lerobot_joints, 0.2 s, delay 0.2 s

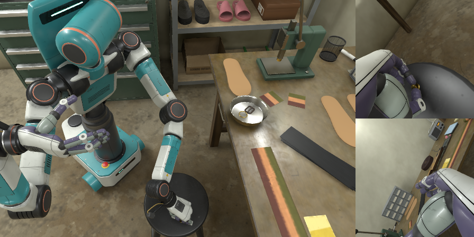R joints 71 41 18 122 92 -85 107, 482 -222 1123, 10 99 9, 98 -8 -19, 93, tips 15 -10 122, 21 103 119, 4 105 123, -13 105 119, -28 101 98. L joints 75 -2 -88 60 21 -75 92, 654 -97 455, 0 0 -100, -96 -29 0, 0, tips 18 -36 104, 19 -58 103, 6 -33 79, -9 -29 72, -17 -30 62. Torso joints 128. Camera 854 -356 1536, -41 48 -77, 77 64 0
{"right_j1.pos": 71.4, "right_j2.pos": 41.4, "right_j3.pos": 18.1, "right_j4.pos": 122.1, "right_j5.pos": 91.7, "right_j6.pos": -84.8, "right_j7.pos": 107.1, "right_grip.pos": 100, "right_thumb_x.pos": 14.8, "right_thumb_y.pos": -9.7, "right_thumb_z.pos": 122.0, "right_index_x.pos": 21.3, "right_index_y.pos": 103.4, "right_index_z.pos": 119.1, "right_middle_x.pos": 3.9, "right_middle_y.pos": 105.1, "right_middle_z.pos": 122.9, "right_ring_x.pos": -12.6, "right_ring_y.pos": 105.4, "right_ring_z.pos": 119.5, "right_little_x.pos": -28.4, "right_little_y.pos": 101.5, "right_little_z.pos": 98.4, "left_j1.pos": 74.8, "left_j2.pos": -2.0, "left_j3.pos": -88.1, "left_j4.pos": 60.3, "left_j5.pos": 21.3, "left_j6.pos": -74.7, "left_j7.pos": 91.7, "left_grip.pos": 0, "left_thumb_x.pos": 18.1, "left_thumb_y.pos": -36.3, "left_thumb_z.pos": 104.2, "left_index_x.pos": 19.4, "left_index_y.pos": -57.9, "left_index_z.pos": 103.3, "left_middle_x.pos": 6.4, "left_middle_y.pos": -32.9, "left_middle_z.pos": 78.6, "left_ring_x.pos": -8.6, "left_ring_y.pos": -29.5, "left_ring_z.pos": 71.7, "left_little_x.pos": -16.9, "left_little_y.pos": -29.9, "left_little_z.pos": 62.4, "t1.pos": 128.4}

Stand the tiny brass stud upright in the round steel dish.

{"right_j1.pos": 71.3, "right_j2.pos": 41.4, "right_j3.pos": 18.1, "right_j4.pos": 122.2, "right_j5.pos": 91.7, "right_j6.pos": -84.8, "right_j7.pos": 107.1, "right_grip.pos": 100, "right_thumb_x.pos": 14.8, "right_thumb_y.pos": -9.7, "right_thumb_z.pos": 122.0, "right_index_x.pos": 21.3, "right_index_y.pos": 103.4, "right_index_z.pos": 119.1, "right_middle_x.pos": 3.9, "right_middle_y.pos": 105.1, "right_middle_z.pos": 122.9, "right_ring_x.pos": -12.6, "right_ring_y.pos": 105.3, "right_ring_z.pos": 119.5, "right_little_x.pos": -28.4, "right_little_y.pos": 101.5, "right_little_z.pos": 98.4, "left_j1.pos": 77.1, "left_j2.pos": -0.5, "left_j3.pos": -87.6, "left_j4.pos": 64.8, "left_j5.pos": 23.2, "left_j6.pos": -78.2, "left_j7.pos": 91.6, "left_grip.pos": 1, "left_thumb_x.pos": 18.2, "left_thumb_y.pos": -39.8, "left_thumb_z.pos": 101.7, "left_index_x.pos": 20.1, "left_index_y.pos": -53.7, "left_index_z.pos": 101.2, "left_middle_x.pos": 6.4, "left_middle_y.pos": -31.8, "left_middle_z.pos": 74.6, "left_ring_x.pos": -8.6, "left_ring_y.pos": -28.5, "left_ring_z.pos": 67.6, "left_little_x.pos": -15.9, "left_little_y.pos": -30.9, "left_little_z.pos": 59.9, "t1.pos": 128.5}
